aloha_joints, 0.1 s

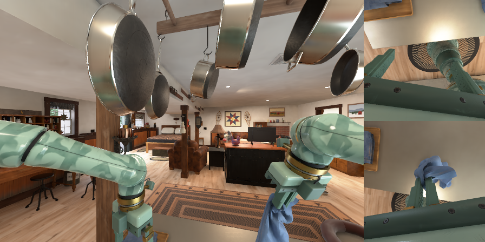R joints 117 37 -85 95 128 -105 73, 519 -143 1354, 41 16 -90, 34 -94 -1, 7. L joints -33 146 33 108 151 -76 44, 426 237 1226, 0 -1 -100, -33 -94 1, 110. Torso joints 452. Base. Head 14 0. Camera 121 22 1569, 97 25 0, 25 -97 0
[-0.567, 2.552, 0.579, 1.887, 2.638, -1.319, 0.762, 1.00, 2.035, 0.640, -1.490, 1.655, 2.229, -1.828, 1.278, 0.07, 0.452, 0.000, 0.000, 0.000, 0.250, 0.002]

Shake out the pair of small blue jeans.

[-0.574, 2.554, 0.579, 1.885, 2.637, -1.316, 0.760, 1.00, 2.030, 0.640, -1.490, 1.654, 2.225, -1.825, 1.276, 0.07, 0.453, 0.000, 0.000, 0.000, 0.249, 0.002]
